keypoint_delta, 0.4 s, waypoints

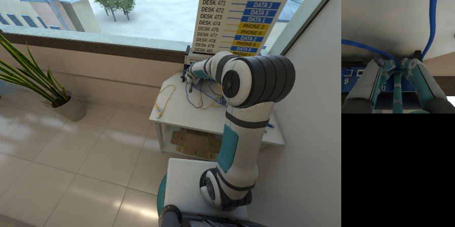R 165 543 713, 15 73 67, -45 -56 70, 16, tips 0 -15 145, 13 -4 146, 8 8 146, -14 17 145, -11 -7 146. Base. Camera 616, 0 81 58, 100 0 0

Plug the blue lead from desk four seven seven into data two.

R500499502494492510507508490t500512493i478508485m486483484r512486489l521510484 B499500500
